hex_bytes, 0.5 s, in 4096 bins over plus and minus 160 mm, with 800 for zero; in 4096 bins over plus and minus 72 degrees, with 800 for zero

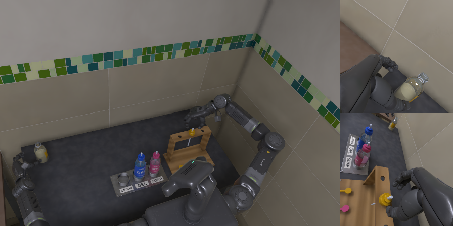R 279 1126 1016, 0 100 -1, -99 0 11, 48, tips 15 15 124, 24 78 125, 6 78 125, -10 40 66, -21 40 59. L -526 1279 840, 25 42 87, 96 0 -28, 80, tips 15 1 124, 24 -94 126, 6 -94 125, -10 -41 66, -21 -39 60. Base. Camera 1382, 10 71 69, 99 -13 0

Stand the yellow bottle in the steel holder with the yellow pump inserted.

7F87EC9978008008008058008008008008008008008008008008008008008008007EC808AC58008008002A3800800800800800800800800800800800800800800800800800800
